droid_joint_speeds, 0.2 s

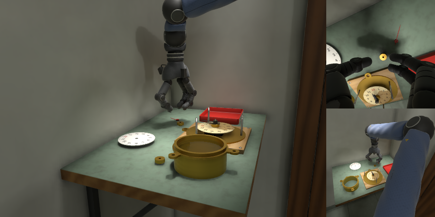R joints 122 6 -125 82 -64 35 -127, 854 48 62, 1 0 -100, 36 -93 0, 40, tips 0 -32 159, 15 30 160, -15 30 160. Torso joints 450. Base. Camera 41 374 279, 92 -31 -23, -33 -94 -3

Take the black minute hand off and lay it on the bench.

[0.29, 0.30, 0.10, 0.69, 0.06, -0.09, -0.29, 0.82, 0.000, 0.013, 0.003, 0.000, -0.033, 0.000, 0.000, -0.033, 0.000, 0.000, 0.000, 0.000, 0.00]
